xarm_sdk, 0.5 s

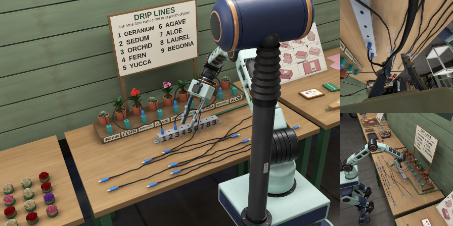R 548 74 124, -24 58 -78, -89 -45 -7, 34. Base. Camera -688 583 984, 81 -28 -52, -37 -93 -8
arm.set_servo_cartesian([547.9, 74.2, 124.3, -175.2, 38.5, -60.0])
arm.set_gripper_position(207)
base.move(0.0, 0.0, 0.0)

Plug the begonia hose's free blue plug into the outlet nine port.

arm.set_servo_cartesian([569.7, 114.8, 55.2, -179.6, 45.0, -67.5])
